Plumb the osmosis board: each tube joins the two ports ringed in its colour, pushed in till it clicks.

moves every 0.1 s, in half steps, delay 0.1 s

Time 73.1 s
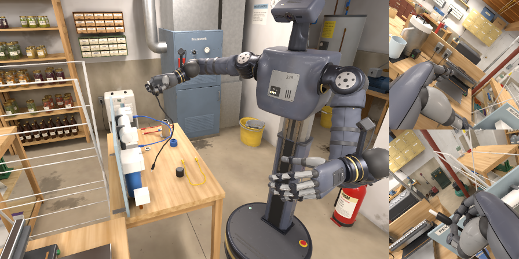C527 R454574478468537413407503536000t518538606i519552608m507545563r490543556l478542551e497571588 L549587364417524550553509584096t515512623i521394624m504394625r487393622l472396602e628632415

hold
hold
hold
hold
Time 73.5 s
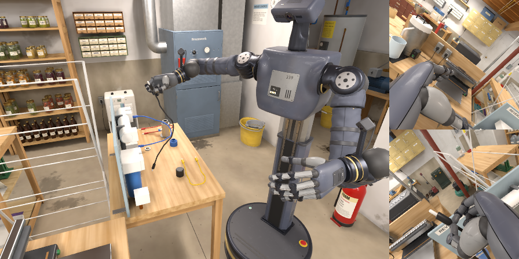C527 R454574478468537413407503536000t518538606i519552608m507545563r490543556l478542551e497571588 L549587364417524550553509584096t515512623i521394624m504394625r487393622l472396602e628632415

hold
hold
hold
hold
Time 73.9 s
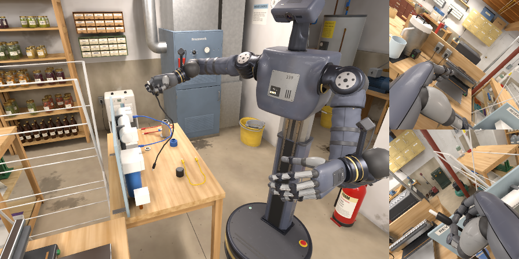C527 R454574478468537413407503536000t518538606i519552608m507545563r490543556l478542551e497571588 L549587364417524550553509584096t515512623i521394624m504394625r487393622l472396602e628632415

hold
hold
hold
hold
